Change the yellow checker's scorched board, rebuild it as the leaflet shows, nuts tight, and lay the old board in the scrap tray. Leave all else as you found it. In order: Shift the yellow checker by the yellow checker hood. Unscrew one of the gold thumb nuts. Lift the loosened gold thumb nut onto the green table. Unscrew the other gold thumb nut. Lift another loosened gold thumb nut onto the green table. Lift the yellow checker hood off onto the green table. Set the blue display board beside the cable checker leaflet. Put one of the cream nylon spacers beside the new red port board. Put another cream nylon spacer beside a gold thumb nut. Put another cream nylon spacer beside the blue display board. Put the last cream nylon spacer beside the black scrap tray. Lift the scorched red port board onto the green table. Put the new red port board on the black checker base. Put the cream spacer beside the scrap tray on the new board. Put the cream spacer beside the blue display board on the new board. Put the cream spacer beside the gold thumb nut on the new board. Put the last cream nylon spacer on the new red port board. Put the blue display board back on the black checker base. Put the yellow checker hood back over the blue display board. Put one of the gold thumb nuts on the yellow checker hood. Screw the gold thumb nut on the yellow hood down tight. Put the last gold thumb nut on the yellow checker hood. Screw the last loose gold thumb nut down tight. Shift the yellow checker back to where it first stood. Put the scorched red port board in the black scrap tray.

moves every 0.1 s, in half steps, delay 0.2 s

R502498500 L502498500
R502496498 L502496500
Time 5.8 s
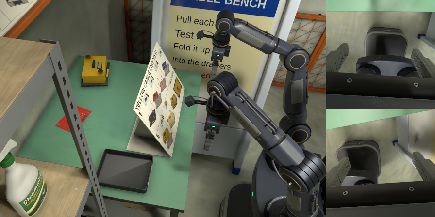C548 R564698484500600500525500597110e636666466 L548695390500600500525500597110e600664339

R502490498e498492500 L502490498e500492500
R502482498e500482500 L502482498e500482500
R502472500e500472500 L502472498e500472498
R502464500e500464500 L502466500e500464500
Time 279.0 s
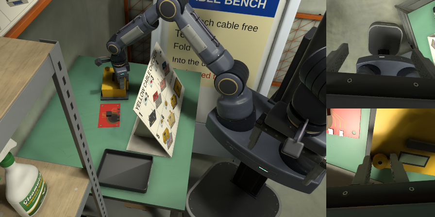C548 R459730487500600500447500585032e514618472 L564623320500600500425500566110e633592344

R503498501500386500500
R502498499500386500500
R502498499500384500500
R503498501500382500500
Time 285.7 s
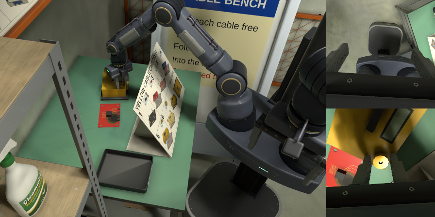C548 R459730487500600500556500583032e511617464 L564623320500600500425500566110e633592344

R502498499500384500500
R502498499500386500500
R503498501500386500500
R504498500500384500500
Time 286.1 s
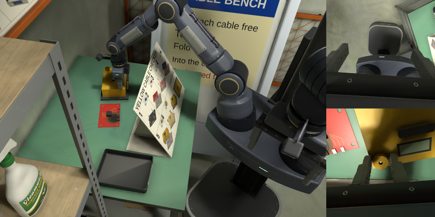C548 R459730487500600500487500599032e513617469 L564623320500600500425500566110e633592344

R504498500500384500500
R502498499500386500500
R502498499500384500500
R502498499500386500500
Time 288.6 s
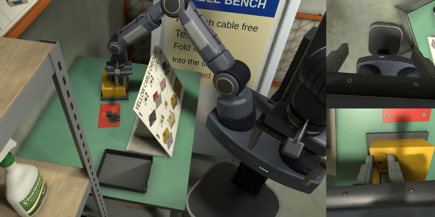C548 R459730487500600500400500508023e516619477 L564623320500600500425500566110e633592344

R502498499500616500500
R502498499500616500500
R502498499500616500500
R500498500500614500500
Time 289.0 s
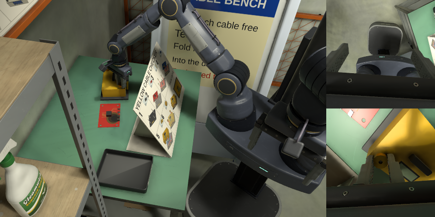C548 R459730487500600500440500580023e514618472 L564623320500600500425500566110e633592344

R500498500500614500500
R500498500500618500500
R500498500500616500500
R500498500500616500500e491502480
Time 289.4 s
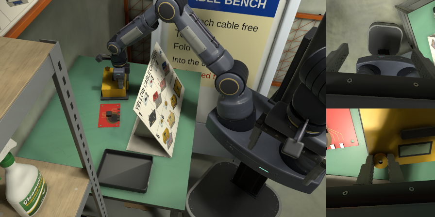C548 R459730487500600500518500598023e511617466 L564623320500600500425500566110e633592344

R500498500500616500500
R501498502500616500500
R501498502500616500500
R501498502502616499500
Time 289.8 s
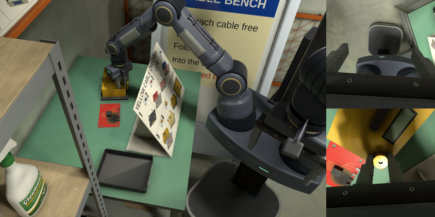C548 R459730487500600500585500553023e509617461 L564623320500600500425500566110e633593344

R501498502502614499500
R503498501502616499500
R503498501500616500500
R503498501500616500500
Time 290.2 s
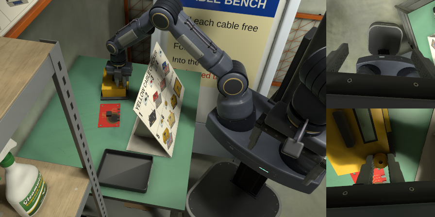C548 R459730487500600500593500462023e507618455 L564623320500600500425500566110e633593344

R503498501502614499500
R503498501502616499500
R503498501500608500500
R503498501500568500500
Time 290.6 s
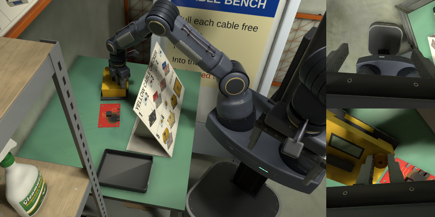C548 R459730487500600500533500406023e504620449 L563623320500600500425500566110e633592344

hold
hold
hold
R503498501500500500510
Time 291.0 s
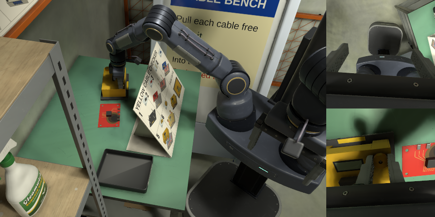C548 R459730487500600499504499400023e503621447 L563623320500600500425500566110e633592344

R504498500500500500509
hold
hold
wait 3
R500498500
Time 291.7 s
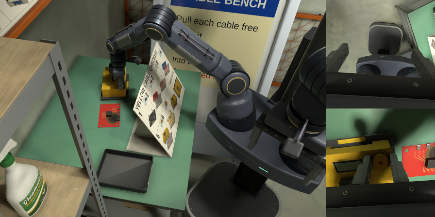C548 R459730487500600499504499400032e503621447 L564623320500600500425500566110e633592344

R500498500501476502500
R502498499500430500500
R504498500500398500500e513488532
R503496501500388500500
R503496501500386500500
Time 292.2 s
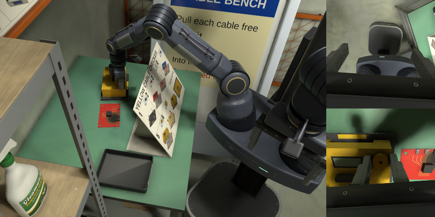C548 R459731487500600500545500411032e504620450 L563623320500600500425500566110e633592344

R502498499500384500500
R502498499498384501500
R503498501498384501500
R503498501500386500500
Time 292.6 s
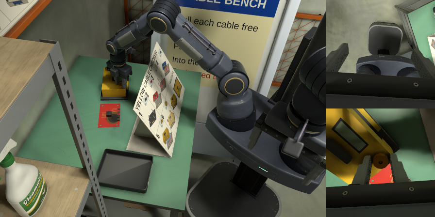C548 R459731487500600500596500473032e507618456 L564623320500600500425500566110e633592344

R503498501500382500500
R502498499500386500500
R503498501500386500500
R503498501500386500500
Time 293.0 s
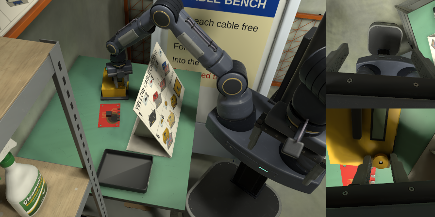C548 R459731487500600500589500545032e509617462 L564623320500600500425500566110e633592344

R503498501500384500500
R503496501500386500500
R502498499500386500500
R502498499500384500500
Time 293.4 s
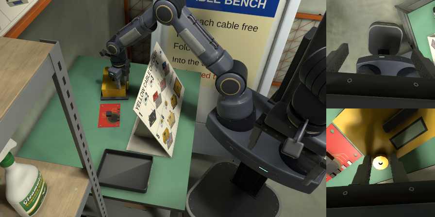C548 R459730487500600500517500598032e512617467 L564623320500600500425500566110e633592344

R503498501500384500500e513506532
R504498500500386500500
R504498500500384500500
R502498499500382500500
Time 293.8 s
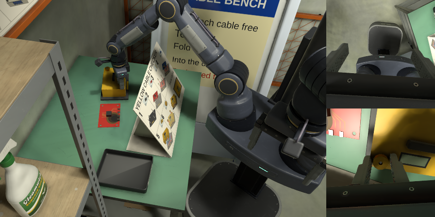C548 R459730487500600500448500585032e514618473 L564623320500600500425500566110e633593344

R502498499500384500500
R503498501500386500500
R503498501500386500500
R503498501500384500500
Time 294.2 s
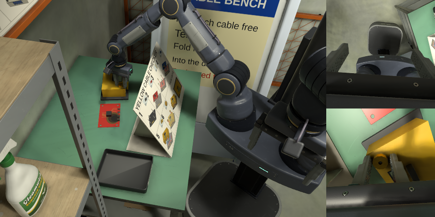C548 R459730487500600500402500517032e516619478 L564623320500600500425500566110e633593344

R502498499500386500500
R503498501500410500500
R503498501500454500500
hold
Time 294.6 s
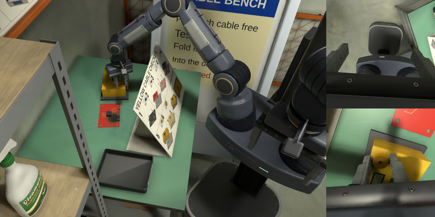C548 R459730487500600500421500439032e518621482 L564623320500600500425500566110e633593344

hold
R502498499500500500468
hold
hold
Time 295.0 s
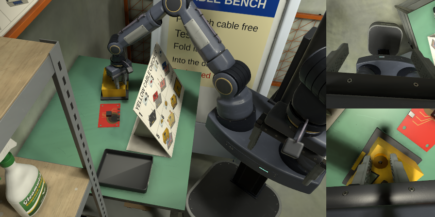C548 R459730487500600500428500431031e518621482 L564623320500600500425500566110e633593344

hold
hold
hold
R502498499498524501500
R502498499498568501500
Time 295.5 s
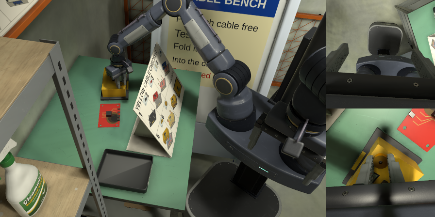C548 R459730487500600500428500431023e518621482 L564623320500600500425500566110e633593344

R502498499500600500500
R502498499501608502500
R502498499501608502500e492494484
R502498499500612500500
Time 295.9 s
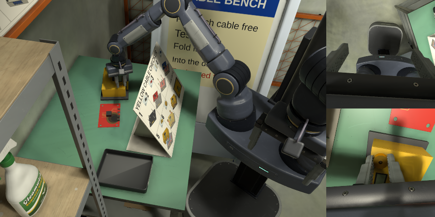C548 R459730487500600500400500495023e517619479 L564623320500600500425500566110e633593344

R502498499500610500500
R502498499500612500500
R502498499500612500500
R502498499500610500500
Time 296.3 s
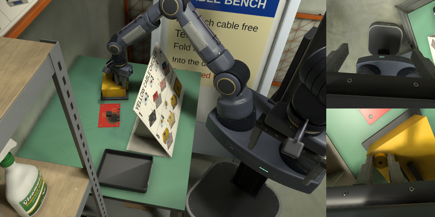C548 R459731487500600500421500561023e515618474 L564623320500600500425500566110e633592344

R502498499500612500500
R500498500500612500500
R500498500500610500500
R500498500501610502500
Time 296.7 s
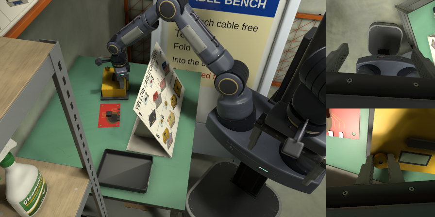C548 R459731487500600500490500599023e513618469 L564623320500600500425500566110e633592344

R500498500503610501500
R500498500502610499500
R500498500500612500500
R500498500501610502500
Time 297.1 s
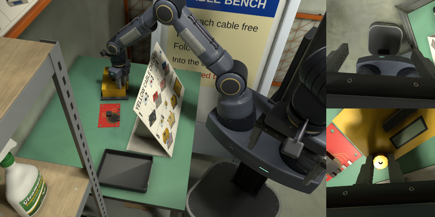C548 R459731487501600500571500570023e510617464 L564623320500600500425500566110e633592344

R500498500501612502500
R500498500501610502500e491502480
R501498502500612500500
R503498501500610500500
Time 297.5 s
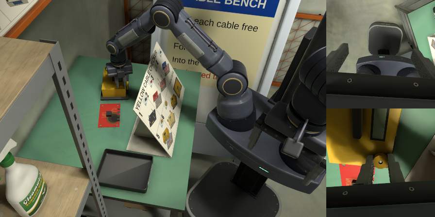C548 R459731487500600500600500497023e508618459 L563623320500600500425500566110e633592344

R503498501502612499500
R503498501502614499500
R502498499501588502500
R503498501501548502500
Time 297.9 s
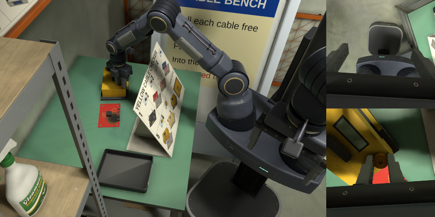C548 R459731487501600500575499434023e505619453 L563623320500600500425500566110e633592344

hold
hold
hold
hold
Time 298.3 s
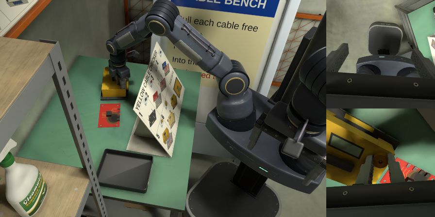C548 R459731487500600500560500420024e505619452 L564623320500600500425500566110e633592344

R503498501500502500514
hold
hold
hold
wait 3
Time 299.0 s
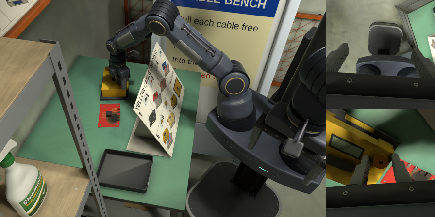C548 R459731487500600500560500420038e505619452 L564623320500600500425500566110e633592344

hold
R504486500
R504474500
R502466499
R502466499500494500526
R498468505500460504500
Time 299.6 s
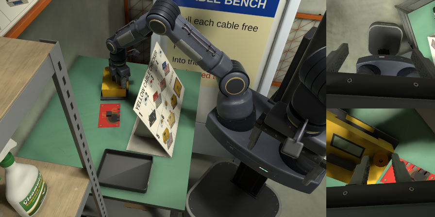C548 R459727487500600500560500420038e507617451 L564623320500600500425500566110e633592344

R495470509501422511500
R493476514504402514500
R489482519507398514500
R486488522509398514500
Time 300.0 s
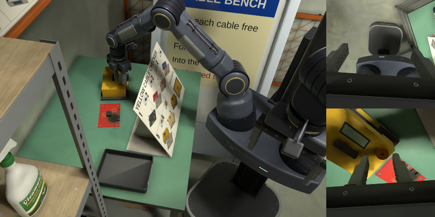C548 R458721488495600500585504447055e512612455 L564623320500600500425500566110e633592344

R484492523509400514500
R483494524513398514500
R485496525516398515500
R485498525518398516500
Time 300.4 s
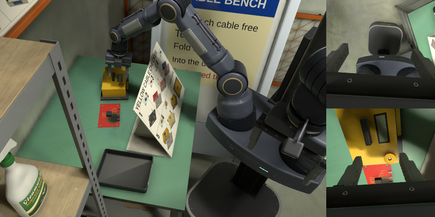C548 R454720494484599499595515526064e515612462 L564623320500600500425500566110e633592344

R485500525521400517500
R484502523523400516500
R486506522525402515500
R489512519527404516500
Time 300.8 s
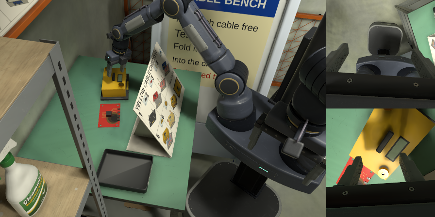C548 R450720498474597498551515585064e518613470 L564623320500600500425500566110e633592344

R493516512527414516500
R498510505518446509500
hold
hold
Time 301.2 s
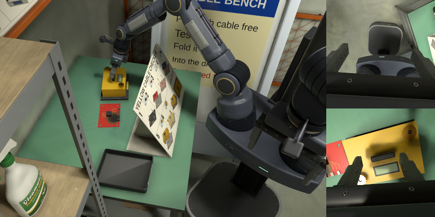C548 R448723501466594498497501600064e520615477 L564623320500600500425500566110e633592344

hold
R503510501
R503524501
R502532499500498500500
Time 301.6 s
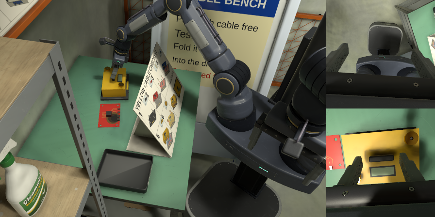C548 R448723501466594498493500600064e520615477 L564623320500600500425500566110e633592344

R500528500
R503516501
hold
hold
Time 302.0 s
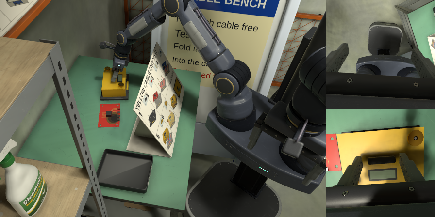C548 R448729501466594497492500600064e518619479 L563623320500600500425500566110e633592344

R503496501501500502460
R503498501501500502460
R502498499500500500460
R502498499500500500460
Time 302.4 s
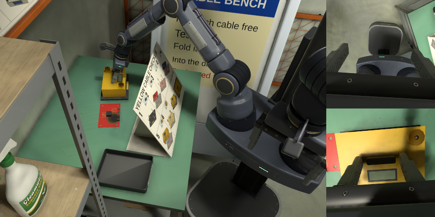C548 R448729502466594498492499600057e518618479 L564623320500600500425500566110e633592344

R502498499498500501490
R502498499498500501490
R502498499498500501490
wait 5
R502490499
R499480503
R481468516
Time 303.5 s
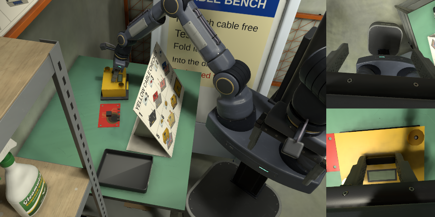C548 R448729502466594498492500600049e518618479 L564623320500600500425500566110e633592344

R457456536e494516510
R430456558502498504500e482536518
R423444570
R423454570
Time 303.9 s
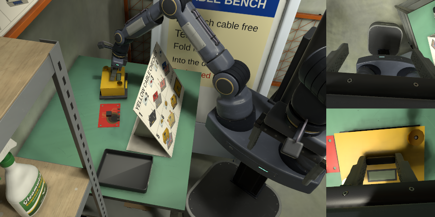C548 R440727507469595496491502600049e515624481 L563623320500600500425500566110e633593344

R422464568
R428490563
R443502552
R465498530
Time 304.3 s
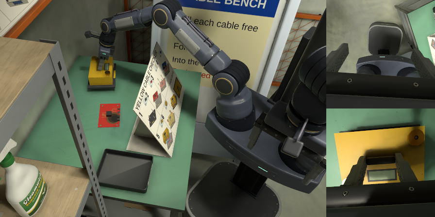C548 R425726521468595497491501600049e507641485 L563623320500600500425500566110e633592344

R490488511
R501480502
R498498501502500504515
R498500501
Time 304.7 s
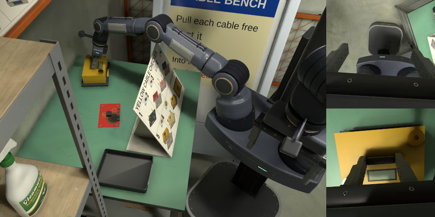C548 R420729525468595497492500600049e504651486 L564623320500600500425500566110e633592344

hold
hold
hold
hold
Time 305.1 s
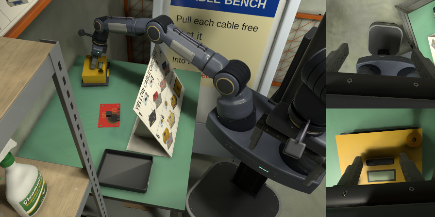C548 R419729525466594498491499600064e504652486 L564623320500600500425500566110e633592344

hold
hold
hold
hold
R504488500
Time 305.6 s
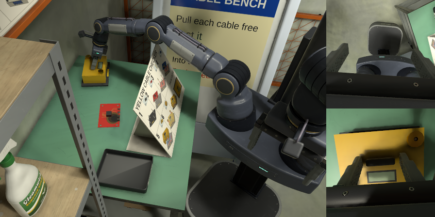C548 R420730525466594498491499600064e504652486 L564623320500600500425500566110e633592344

R504476500
R503462501
R504456494500504500476
R512458465496522500500
R526468434490542498500
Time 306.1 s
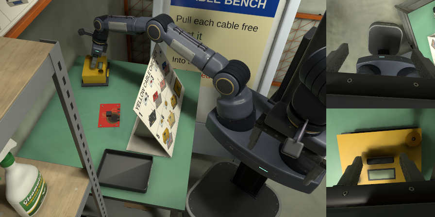C548 R420725525466594498492499600064e504648486 L564623320500600500425500566110e633592344

R537484414489554496500
R541498405488558494500
R541508405488558494500
R542508402486558493500
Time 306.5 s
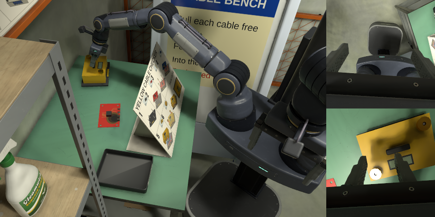C548 R426720508468595503527506596040e507629475 L564623320500600500425500566110e633592344

R542508402487558491500
R542508402489558490500
R542508398488558488500
R542508402488556488500
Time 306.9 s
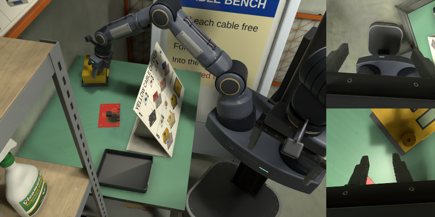C548 R434722487476597506565511575040e508619461 L564623320500600500425500566110e633592344

R543510400487558486500
R542516402489558485500
R538534413488556484500
R535554424488554484500
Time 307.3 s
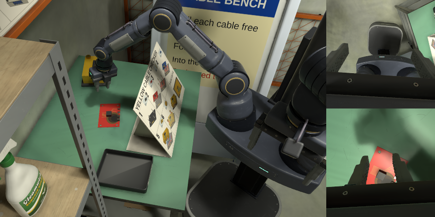C548 R442725467487599506590509542040e507616448 L564623320500600500425500566110e633592344

R523560451490544485500
R513550476492532488500
R506530495495518494500
hold
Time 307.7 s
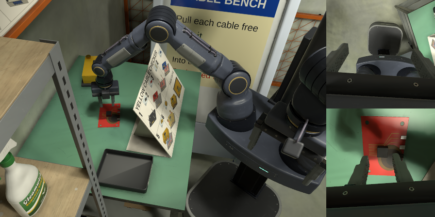C548 R447735456498600502599501513040e501622441 L563623320500600500425500566110e633592344

hold
hold
R502514499
R503532501
